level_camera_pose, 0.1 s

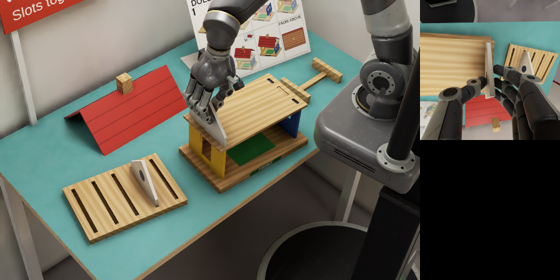R 32 1207 1288, -11 99 -8, -79 -13 -60, 9, tips 0 -19 176, 30 14 178, 0 14 178, -30 14 178. Camera 1443, 2 72 70, 100 -3 0
R508802572489599492421487440009t500500500i500500500m500500500r500500500

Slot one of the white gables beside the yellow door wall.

R508800572489599492421487440016t500496500i500505500m500505500r500505500
